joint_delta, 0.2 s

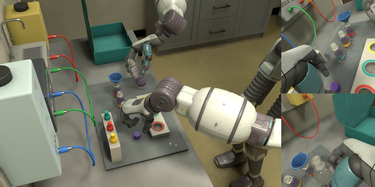R joints 71 53 -83 126 16 -78 153, 629 -125 116, 42 53 -73, 57 -78 -24, 46, tips 22 24 153, 30 90 155, 6 90 155. L joints 59 45 -53 101 56 -58 3, 708 153 75, 0 0 -100, -75 66 0, 24, tips 21 -27 153, 22 -89 154, 8 -54 93. Torso joints 517. Base. Camera 890 853 901, -20 -71 -67, -96 29 -2

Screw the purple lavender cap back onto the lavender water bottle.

R457449514492393383564485t503534491i499478494m501488497 L500500500500499501500501t500500500i499500500m500500500 B500500500
